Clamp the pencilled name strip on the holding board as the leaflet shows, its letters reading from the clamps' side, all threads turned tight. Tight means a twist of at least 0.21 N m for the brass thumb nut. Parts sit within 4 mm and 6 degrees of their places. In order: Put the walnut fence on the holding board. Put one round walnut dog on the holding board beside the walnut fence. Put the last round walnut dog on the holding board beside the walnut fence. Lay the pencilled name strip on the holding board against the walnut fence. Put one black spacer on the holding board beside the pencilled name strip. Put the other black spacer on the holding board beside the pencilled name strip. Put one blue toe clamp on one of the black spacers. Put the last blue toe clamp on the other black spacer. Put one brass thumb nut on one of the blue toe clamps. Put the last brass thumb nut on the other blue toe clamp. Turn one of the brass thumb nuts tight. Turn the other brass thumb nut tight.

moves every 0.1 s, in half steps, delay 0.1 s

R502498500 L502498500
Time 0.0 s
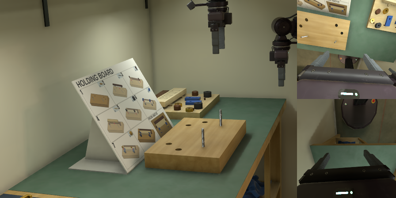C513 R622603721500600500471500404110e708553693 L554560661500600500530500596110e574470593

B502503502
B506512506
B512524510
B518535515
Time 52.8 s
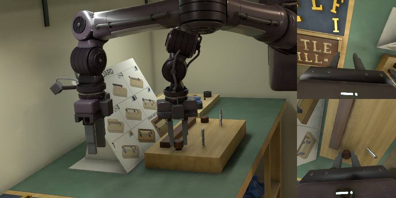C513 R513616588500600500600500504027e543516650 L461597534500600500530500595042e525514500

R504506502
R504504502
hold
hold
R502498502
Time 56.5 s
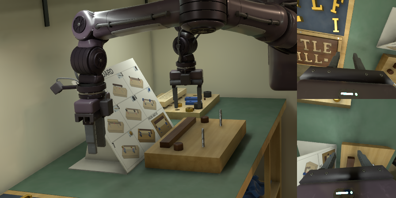C513 R526608671500600499598500480070e580509714 L461597534500600500530500595042e526515500

R488498611500508500500e531510518
R488500611500508500500e525508514
R488500611502508500500e515506509
R486498611502508500500e509518509
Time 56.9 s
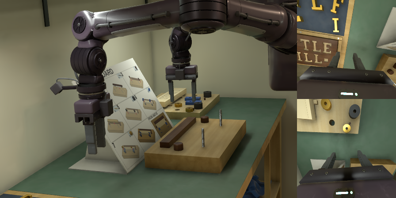C513 R523609696500600499597500475070e589511720 L461597534500600500530500595042e526515500

R488498609500508500500
R488500611500510500500
R488500611502508502500
R488498609502508502500
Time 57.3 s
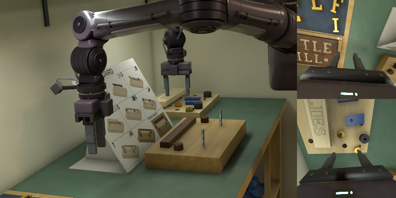C513 R520609721500600499595499468070e590514721 L461597534500600500530500595042e526514500

R487498607502508500500
R487498603502508500500
R488498589500506502500
R491498575500506500500
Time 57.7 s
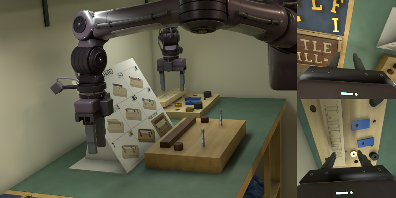C513 R516609745500600500593500463070e584517719 L461597534500600500530500595042e526514500

R494498555502504500500
R496498534502504502500
R501498518
hold
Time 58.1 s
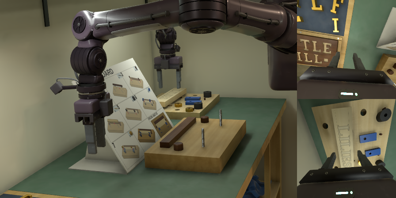C513 R514609758500600499591500459070e575521715 L461597534500600500530500595042e526514500

hold
hold
hold
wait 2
R504498494
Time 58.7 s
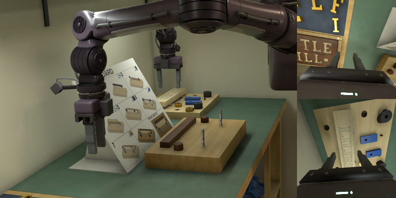C513 R514609758499600500591500459070e575521715 L461597534500600500530500595042e526514500

hold
hold
hold
R504518498
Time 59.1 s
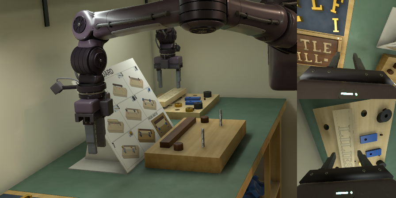C513 R514608758499600500591500459070e575521715 L461597534500600500530500595042e526514500

R504536496500498498500e482536495
R504538496e479540493
R502528498500500500460
R504514498500500500460
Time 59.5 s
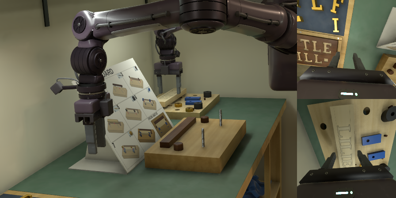C513 R514615758500600500592499460070e573526715 L461597534500600500530500595042e526515500

R506502498500500500460
hold
hold
R502500496500500500460
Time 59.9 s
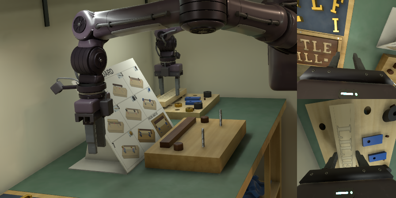C513 R514616758501600500592499460058e573527715 L461597534500600500530500595042e526515500

R502498496500500502490
R502494498500500502490
R504490498500500500490
R504482498
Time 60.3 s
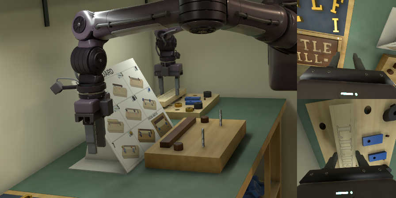C513 R514616758500600500592500460058e574527715 L461597534500600500530500595042e526515500

R506478494502498500500
R513478479500490500500
R523480460500480500500
R533480434500464500500
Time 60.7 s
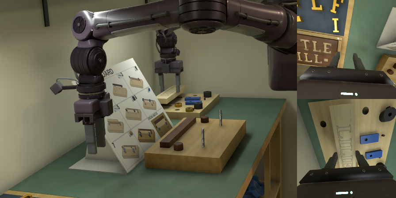C513 R515612755501600500594500465058e576524716 L461597534500600500530500595042e526515500

R542480411500450500500
R547480399498444500500
R549482392498442500500
R549484392498440500500
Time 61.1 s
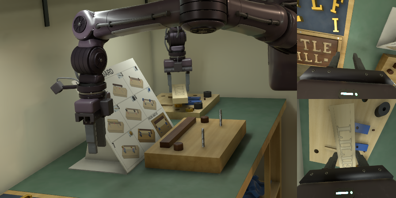C513 R524608736500600501600500502058e593518723 L461597534500600500530500595042e526515500

R549484392498440498500
R549484392498440498500
R549484394500440500500
R549484392500440500500
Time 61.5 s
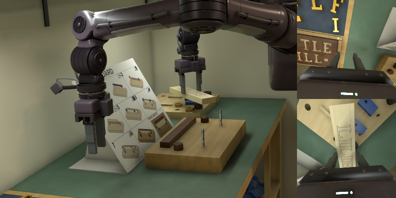C513 R535605712500600500588500547058e604517726 L461597534500600500530500595042e526515500

R551484392498440498500
R549484394498440498500
R545484393498438498500e477478492
R530484390500432498500e453466485
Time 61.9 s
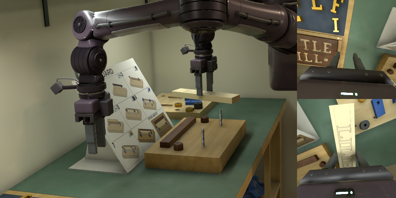C513 R545602689499600500558500581058e607517726 L461597534500600500530500595042e525515500

R510484387500426498500e424460473
R484484389498420498500e405454458
R464484390498416498500
R456486391498414498500
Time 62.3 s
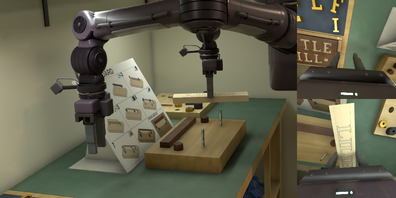C513 R545598665500600501504499600058e593508720 L461597534500600500530500595042e525515500

R454486391498412500500
R456490393498412500500
R459496395498416500500e418476411
R461510404498424502500
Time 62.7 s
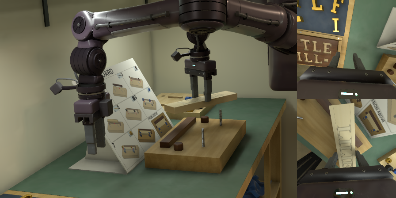C513 R535597641501600500441500581058e571501704 L461597533500600500530500595042e525515500

R466524418498434502500
R474536438498448500500
R483540459500464500500e457532455
R490534475500478502500e470528472
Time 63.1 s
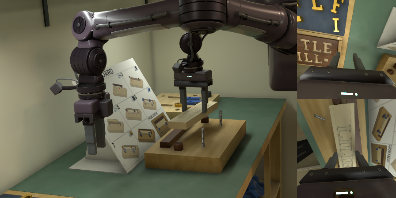C513 R528603624501600500411500545058e557501687 L461597533500600500530500595042e526515500

R495522484498486502500
R500510494
hold
R502498502500500500500
